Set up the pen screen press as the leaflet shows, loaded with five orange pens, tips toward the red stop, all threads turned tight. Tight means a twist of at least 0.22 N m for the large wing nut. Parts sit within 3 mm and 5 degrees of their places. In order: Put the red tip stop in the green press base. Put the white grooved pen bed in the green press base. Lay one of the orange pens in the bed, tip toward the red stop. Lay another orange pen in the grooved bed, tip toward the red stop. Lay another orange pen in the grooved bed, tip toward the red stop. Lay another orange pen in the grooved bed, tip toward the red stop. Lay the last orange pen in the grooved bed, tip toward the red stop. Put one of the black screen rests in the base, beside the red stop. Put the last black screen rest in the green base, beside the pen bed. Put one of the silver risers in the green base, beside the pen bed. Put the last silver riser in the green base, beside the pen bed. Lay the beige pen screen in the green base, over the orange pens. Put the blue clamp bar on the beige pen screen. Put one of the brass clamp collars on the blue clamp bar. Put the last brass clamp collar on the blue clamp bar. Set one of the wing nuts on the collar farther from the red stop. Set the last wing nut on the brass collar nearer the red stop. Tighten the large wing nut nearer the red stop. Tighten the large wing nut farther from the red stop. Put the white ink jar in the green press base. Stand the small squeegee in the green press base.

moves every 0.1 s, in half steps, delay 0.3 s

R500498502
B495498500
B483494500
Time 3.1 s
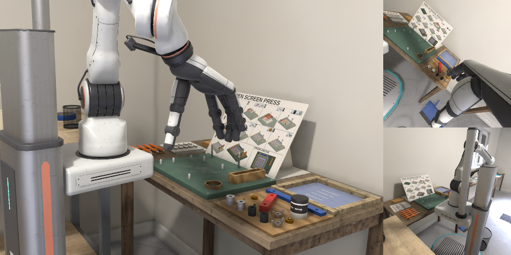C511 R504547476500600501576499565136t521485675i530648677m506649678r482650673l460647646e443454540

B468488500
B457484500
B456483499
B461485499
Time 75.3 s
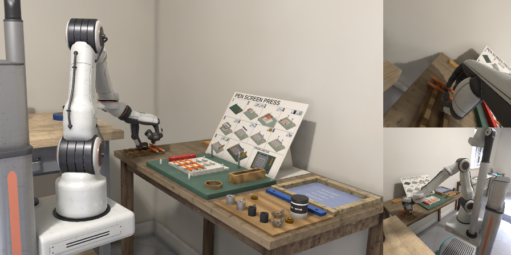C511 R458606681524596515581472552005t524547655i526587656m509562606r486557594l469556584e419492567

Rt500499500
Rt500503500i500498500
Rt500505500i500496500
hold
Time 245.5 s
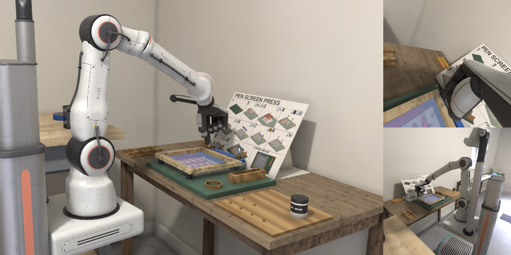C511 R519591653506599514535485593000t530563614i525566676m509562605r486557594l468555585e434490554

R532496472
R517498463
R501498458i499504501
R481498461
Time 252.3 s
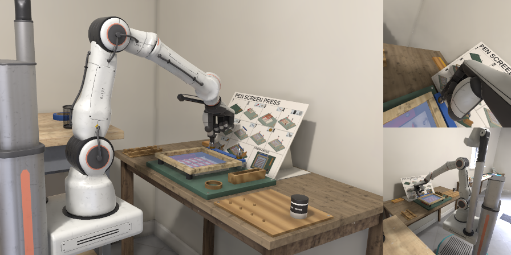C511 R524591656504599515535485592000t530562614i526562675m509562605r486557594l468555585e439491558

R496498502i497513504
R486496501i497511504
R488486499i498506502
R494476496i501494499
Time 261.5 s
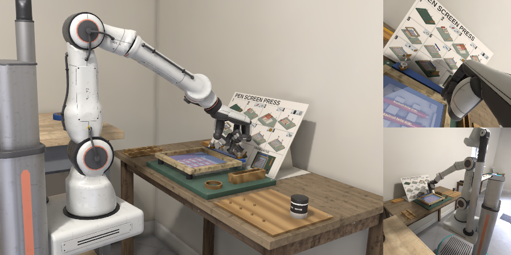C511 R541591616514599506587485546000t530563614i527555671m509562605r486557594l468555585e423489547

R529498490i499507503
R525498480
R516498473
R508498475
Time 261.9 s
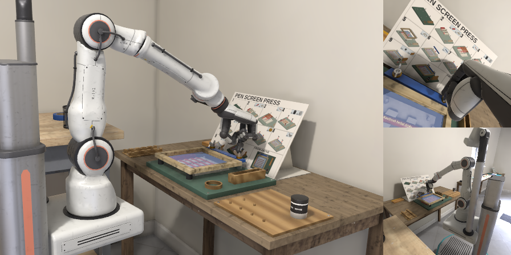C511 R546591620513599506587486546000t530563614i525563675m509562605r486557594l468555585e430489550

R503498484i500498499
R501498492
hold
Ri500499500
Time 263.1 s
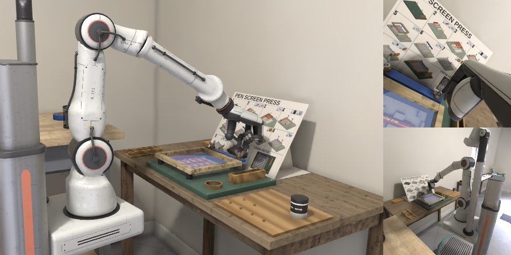C511 R551591613513599506587485546000t530563614i524568677m509562605r486557594l468555585e430489550

R498498498i500497499
hold
R498498498i500498499
R488498497i500496498
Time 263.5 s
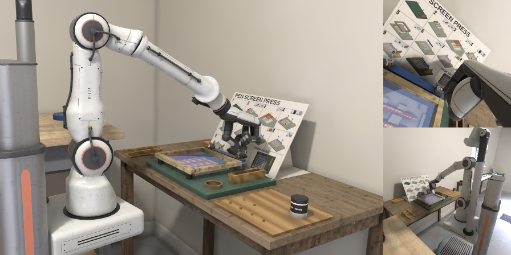C511 R548591610514599507587485546000t530563614i524570677m509562605r486557594l468555585e427489548

R478498498i500496498
R472498502i500499500
R475500508i499501500
R482500507i500498499
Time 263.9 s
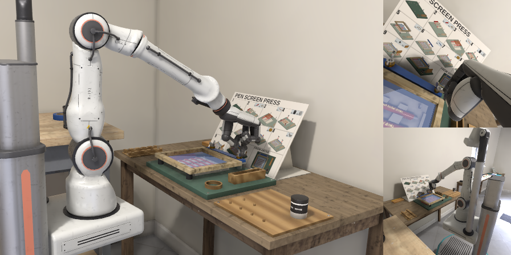C511 R547591610513599506587485546000t530563614i524570677m509562605r486557594l468555585e426489548

Ri501490497
R492502503
Ri502489496
Ri502488496
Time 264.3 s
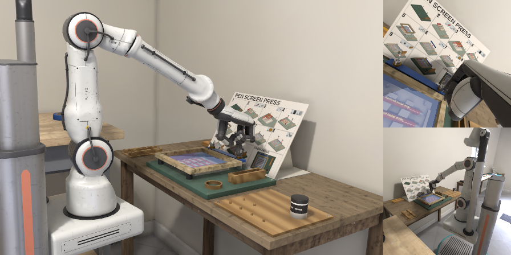C511 R543590610514599506587485546000t530563614i523574679m509562605r486557594l468555585e423489546

R489500509
R485500515i502489496
R484500521i502486495
R482500527
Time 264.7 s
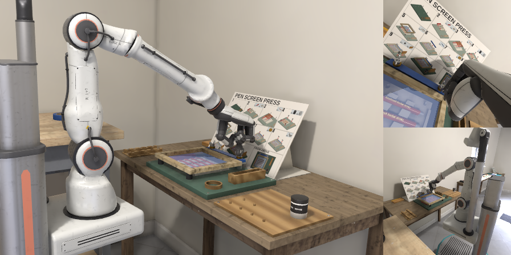C511 R543591610514599506588485546000t530563614i524573678m509562605r486557594l468555585e423489546

hold
R489502515i501493497
Ri500498499
Ri500498499
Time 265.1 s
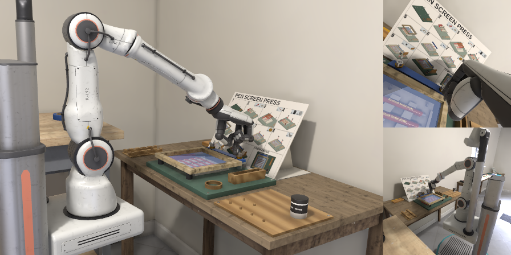C511 R542590612514599506588485546000t530562614i525564676m509562605r486557594l468555585e423489546

Ri500499500
R498502502i500501500
R499502492
R507502485
R515496481i499504502
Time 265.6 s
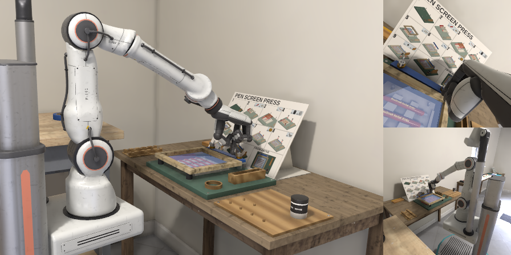C511 R541590613514599506587485546000t530561614i526561674m509562605r486557594l468555585e422489546

R513486487i499505502
R502476494
R487464491i499503501
R477460484
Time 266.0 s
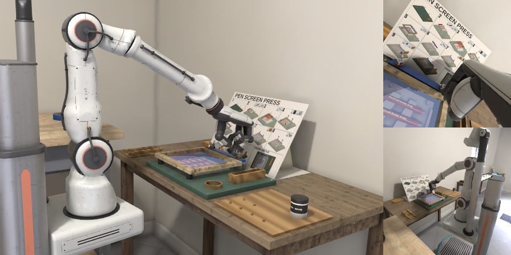C511 R542591610513599506587485547000t530563614i525563675m509562605r486557594l468555585e422489546

R475466482
R479478486
R489490493
hold
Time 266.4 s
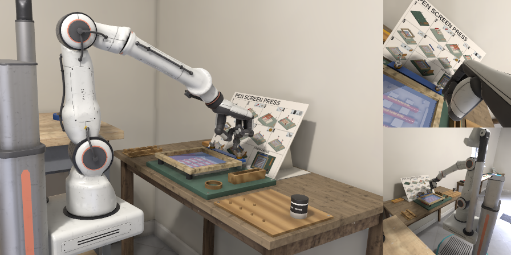C511 R540584608514599507587485546000t530563614i524568677m509562605r486557594l468555585e417490544

R500500500
hold
hold
hold
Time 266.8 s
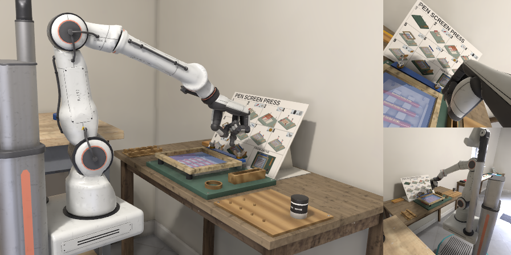C511 R538581606513599507587485546000t530563614i524568677m509562605r486557594l468555585e413490542

Rt500501503i500504501m499500501
Rt499498525i499524505m499501516
Rt495474554i501547506m498516546
Rt493441558i506564501m499558566l501500500
Rt493427535i508551497m501576554
Rt497452510i508534494m502562524l502500500
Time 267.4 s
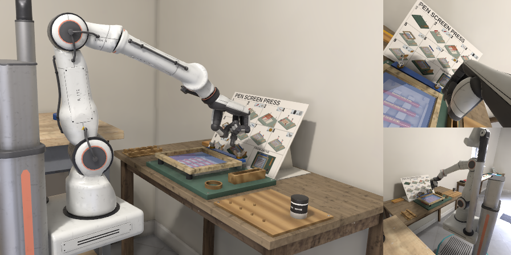C511 R537581606513599506587485546000t530563621i524574679m509561609r486557594l468555585e413490542

Rt499476498i505516496m502532503
Rt500490498m501516500
hold
hold
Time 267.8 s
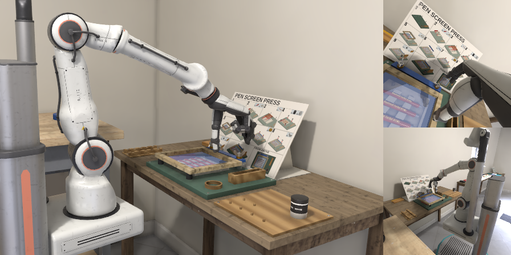C511 R537581606513599506587485546122t522494677i531641679m508633678r486557594l469555585e413490542

R500492498t500503501i500496501m500499500
R502486494t499508501i500490501m500493499
R508486479500504502500t500514502i500486501m500489500
R515492463500508502500t500513501i500488500m500488500
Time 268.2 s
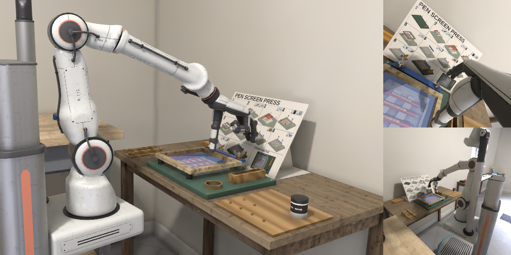C511 R537581606513599506587485546136t522484675i534649677m509648678r486557594l470555585e413490542

R524496444498512502500t500511500i500489500m500488500
R529500430498516504500t500509500i500489500m500488500
R533504425498518504500t500509499i500488500m500488500
R534504423498518502500t500510500i500489500m500488500
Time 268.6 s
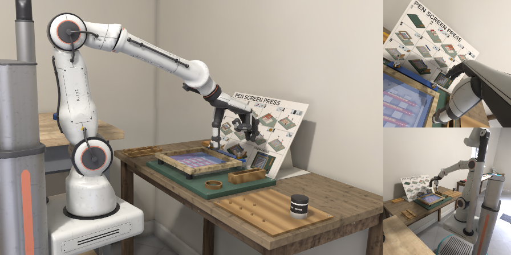C511 R539579602513599506589486544117t522498677i534634678m509638678r486557594l470555585e412490542

R534506421496518502500t500510500i500489500m500488500
R534506419496518502500t500511500i500488500m500488500
R534508419496518504500t500509500i500495500m500488500
R534508419496518504500t500509500i500495500m500495500
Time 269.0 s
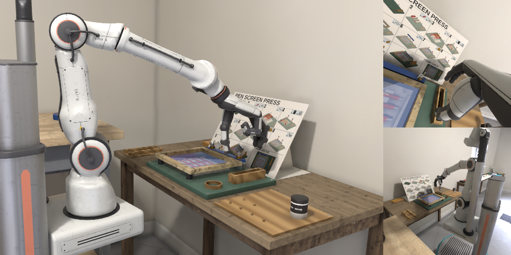C511 R545579589511599505593488534094t522508677i534622678m509625678r486557594l470555585e414490545

R534510419496518502500t500498500i500499500m500499500
R536508419498518502500t500502500i500495500m500499500r500500498l500501499
R534508423498518502500i500498500m500498500r500500499l500501500
R534508419496518502500t500505500
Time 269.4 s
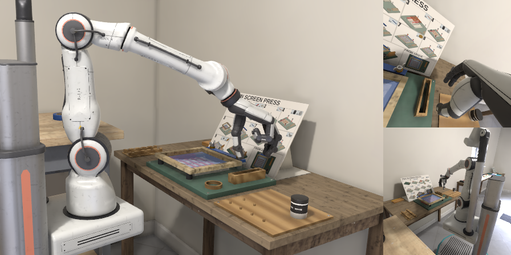C511 R553581569507600502598492520067t522521677i534610678m509609678r486557594l470555585e419490547

R532510421496518502500t500502500i500499500m500498500
R534510419498518502500t500506499i500497499m500497499r500500497l500500498
R532510423498518502500t500501500i500499500m500499500r500500501l500499500
R532510423498518502500t500501500i500501500m500501500r500500501
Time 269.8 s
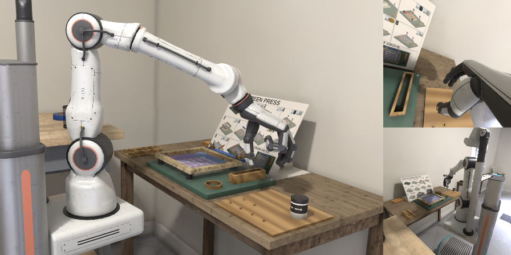C511 R560583552505600501600495507063t522523677i534607678m509608678r486557593l470556584e426489548

R534510421498518502500
R532508423498516504500l501500501
R531508430498516502500
R527508436498514502500
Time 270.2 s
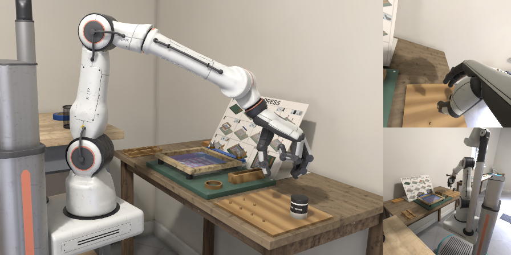C511 R568585535502600501600498493059t522526677i534606678m509606678r486557593l469555584e436490546

R519506454498510500500
R510502471496506500500
R503500488
R500500498498502498500
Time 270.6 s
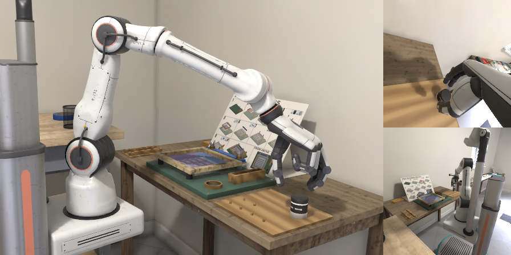C511 R574588519499600501598501482060t522526677i534607678m509607678r486557594l470555585e446492543

hold
R498498500500500500500
hold
R500498500
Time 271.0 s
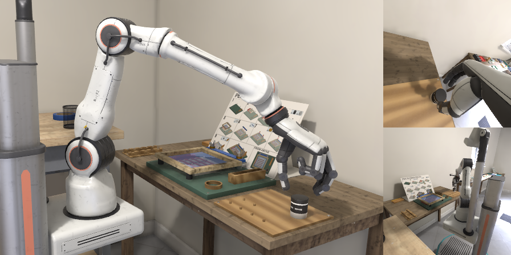C511 R576588515499600500598501479060t522526677i534607678m509607678r486557594l470555585e448492542

R498498502
R496506502500500498500
R494514502
R496524500
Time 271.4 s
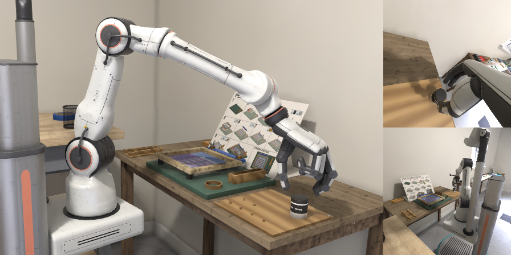C511 R576588515499600500598501479060t522526677i534607678m509607678r486557594l470555585e448492542

R498528500
R498532500
R498530502
R498532502
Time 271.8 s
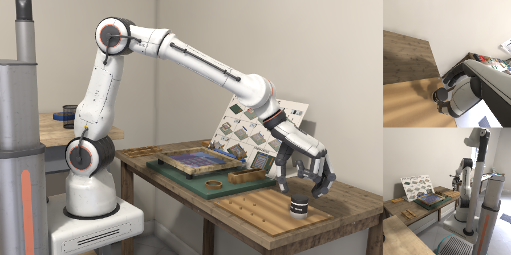C511 R576591515500600500598500479060t522526677i534607678m509607678r486557594l470555585e448492542

R500530500
R498520500
R498508500
R498502500
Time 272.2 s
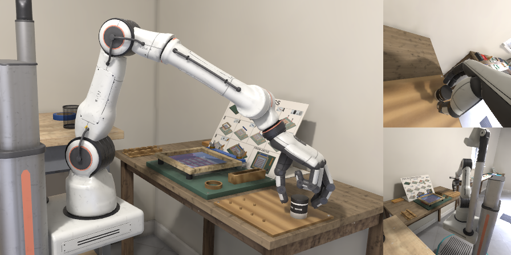C511 R576598515500600500598500479060t522526677i534607678m509607678r486557594l470555585e451493541

hold
hold
Rt500503500i500497500m500497500
Rt500505500i500495500m500495500
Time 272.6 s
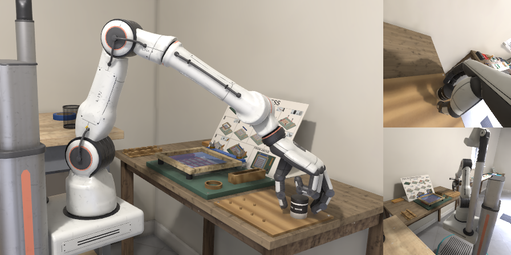C511 R576602515500600500598500479060t522526677i534607678m509607678r486557594l470555585e452494541

Rt500505500i500495500
Rt500505500i500495500m500495500
Rt500504500i500495500m500495500
Rt500504500i500495500m500495500
Rt500504500i500495500m500495500
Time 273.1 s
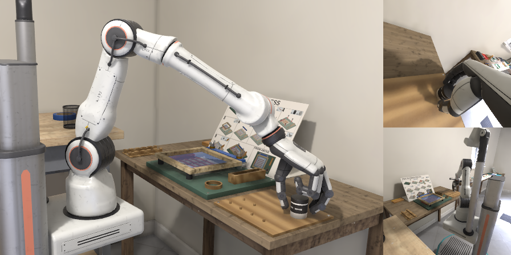C511 R576602515500600500598500479053t522529677i534603678m509604678r486557594l470555585e452494541

Rt499504500i500495500m500495500
Rt499505500i500495500m500495500
Rt500504499i500498499m500499499
Rt501513497i499495498m500496498r500500497l500501497
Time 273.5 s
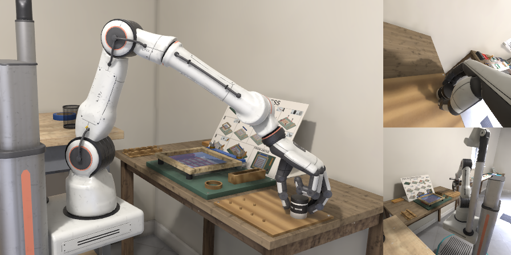C511 R576602515500600500598500479041t522534677i534596678m509597678r486557594l470555585e452494541

Rt502521494i499492497m499492496r500500496l501500496
Rt502523494i498490497m499490496r500500496l501501496
Ri498489497m499489496r500500496l501501496
Rr500500496l501501496
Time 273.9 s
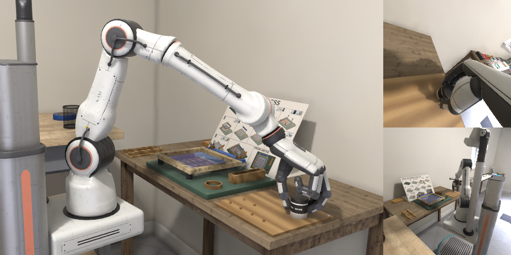C511 R576602515500600500598500479038t521536677i534595678m509596678r486557592l470556583e452494541

Rm500489497r500500496
Rr500501496l500501497
Rr499501496l500501497
hold
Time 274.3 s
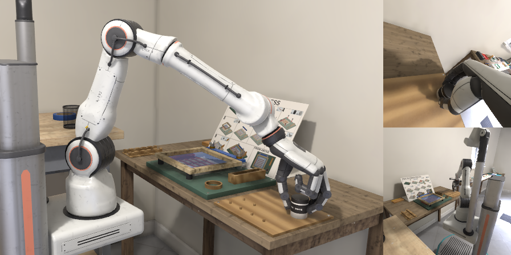C511 R576602515500600500598500479036t522537676i533595678m508595677r486557587l470557578e452494541

R498496502r499501496l500501497
hold
R498498502
Rr500502499l500501499
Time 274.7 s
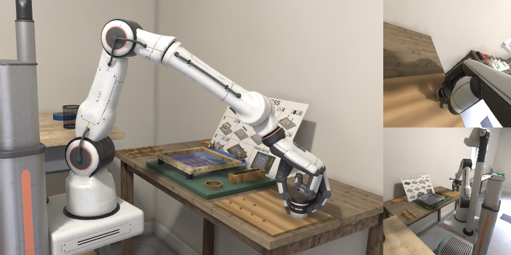C511 R576602515500600500598500479036t522537676i533595678m509595678r486558583l470558575e452494541

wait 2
R498488502r500502499
R492478505500502500500
R477472518500508498500
R460474535500516500500
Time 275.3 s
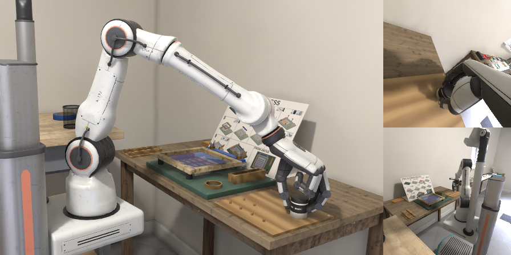C511 R575602515500600500598500479036t522537676i533595678m509595678r486560580l469559572e452493541

R444476550500522500500
R432478559500526502500
R425480566500528502500
R425484566500530502500
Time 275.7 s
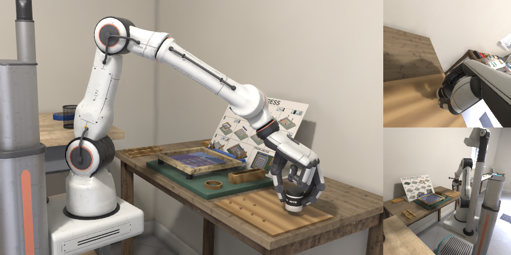C511 R571597519500600500596500473036t522537676i533595678m509595678r486561579l469559572e445492543

R423486568500530502500
R425488566500530502500
R425490566500530504500
R423492568500530504500
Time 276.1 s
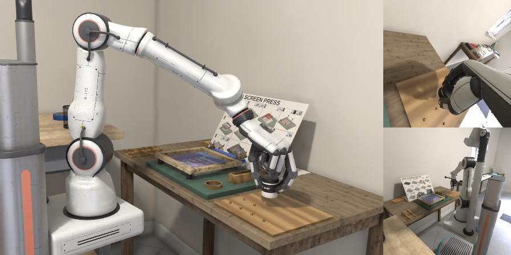C511 R556593533501600500588499453036t522537676i533595678m509595678r486561579l469559572e428489548

R423494568500530504500
R423496568502530506500
R427502566502530506500
R432508561502528506500
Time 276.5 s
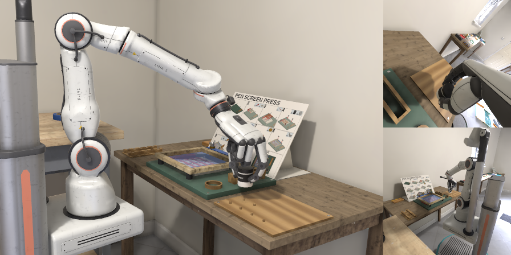C511 R540591547502600500575498434036t522537676i533595678m509595678r486561579l469559572e416490546

R449514544502520506500
R470518526502510506500
R485512511500504506500
hold
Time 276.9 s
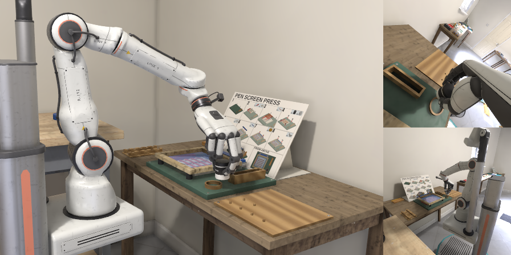C511 R526590559502600499560498420036t522537676i533595678m509595678r486561579l469559572e413490541

R500500500
R500500500
hold
hold
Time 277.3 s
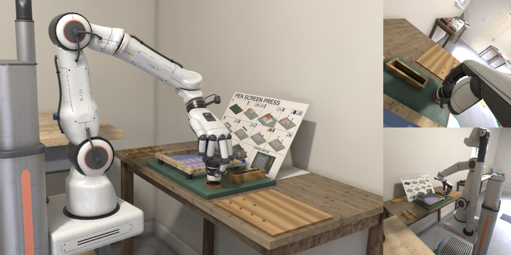C511 R520593564500600499554500416036t522537676i533595678m509595678r486561579l469559572e415490542

R500500500
hold
hold
R500500500
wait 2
R498508498
R498518496
R498518496
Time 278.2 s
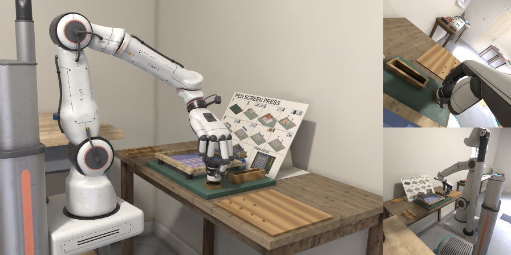C511 R520593564499600500554500416036t522537676i533595678m509595678r486561579l469559572e415490542

R500516498
R500512500
R500512500
R500508500
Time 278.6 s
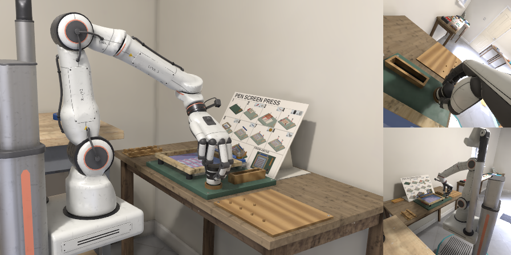C511 R519596564499600500554500416036t522537676i533595678m509595678r486561579l469559572e416490542

R500506500
Rt500521495i499489498m500489496
hold
hold
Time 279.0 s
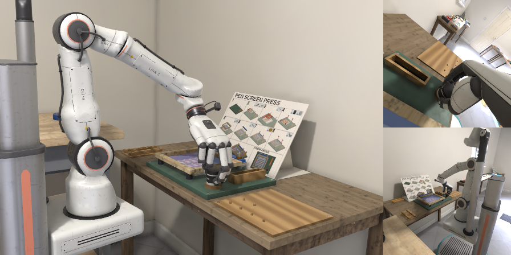C511 R520599564499600500554500416036t522537676i533595678m509595678r486561579l469559572e417490543

hold
Rt501516496i499492498m500492497
Rt500506499i500497499m500497499
Rt500499500i500501500m500501500
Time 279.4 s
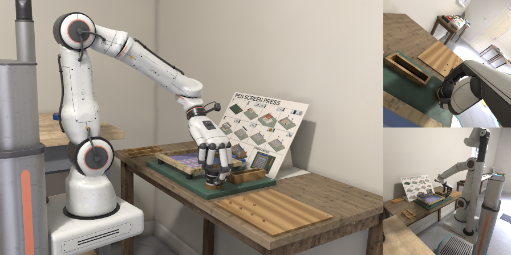C511 R520599564499600500554500416036t521537676i534594678m509595678r486561579l469559572e417490543

R500500500t500499500i500502500m500501500
Rt500499500i500502500m500502500
Rt500498500i500503500m500502500
Rt500495500i500506500m500506500r500499502l500499502
Rt501494500i500506500m500506500r500500505
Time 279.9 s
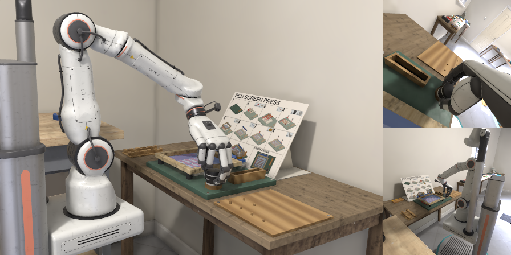C511 R520599564499600500554500416040t520535677i534595678m509596678r486561579l469559572e417490543

Rt501497500m500504500r500498505l501497507
Rr500497509l501499504
Rl501498507
R498488498r499501505l501499506
